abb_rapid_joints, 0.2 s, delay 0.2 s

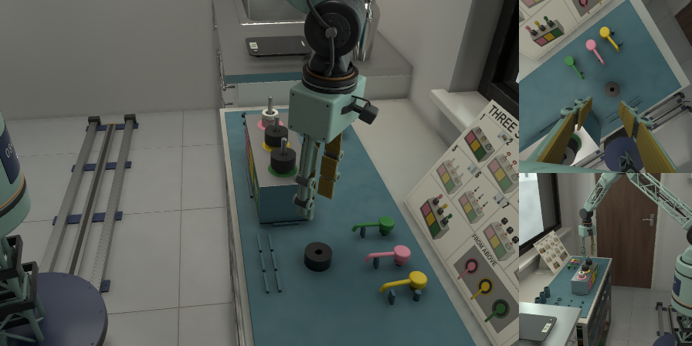R joints 33 50 93 1 38 21, 741 -451 155, -1 2 -100, -81 -58 -1, 68. Torso joints 224. Base. Camera 413 -1088 716, 26 77 -58, 95 -31 0
MoveAbsJ [32.7,49.6,92.8,1.1,38.5,20.7], vmax, fine, tool0;
g_MoveTo 68.1;
Set_torso [224.0];
Set_base [0.0,0.0,0.0];

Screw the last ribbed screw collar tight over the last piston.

MoveAbsJ [34.1,54.4,91.2,-0.6,34.3,3.6], vmax, fine, tool0;
Set_base [0.0,0.1,0.0];
